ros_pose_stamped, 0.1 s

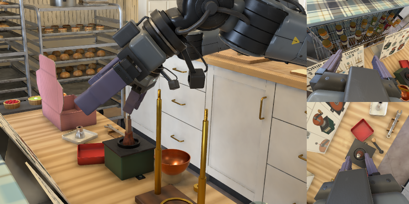R 329 -344 209, 38 -18 -91, -50 -87 -4, 42. L 454 158 405, 75 -16 -64, -21 -98 0, 94. Base. Camera 469 706 564, -18 -93 -31, -98 19 1
right_pose: {position: {x: 0.3292, y: -0.3437, z: 0.2087}, orientation: {x: 0.942, y: -0.256, z: 0.213, w: 0.039}}
right_gripper: {position: 0.0421}
left_pose: {position: {x: 0.4535, y: 0.1582, z: 0.4045}, orientation: {x: 0.902, y: -0.095, z: 0.420, w: 0.043}}
left_gripper: {position: 0.0940}
base: {forward: 0.0000, left: 0.0000, turn_left: 0.000}

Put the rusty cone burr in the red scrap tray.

right_pose: {position: {x: 0.3343, y: -0.3459, z: 0.1740}, orientation: {x: 0.935, y: -0.280, z: 0.209, w: 0.057}}
left_pose: {position: {x: 0.4537, y: 0.1581, z: 0.4044}, orientation: {x: 0.902, y: -0.095, z: 0.419, w: 0.043}}
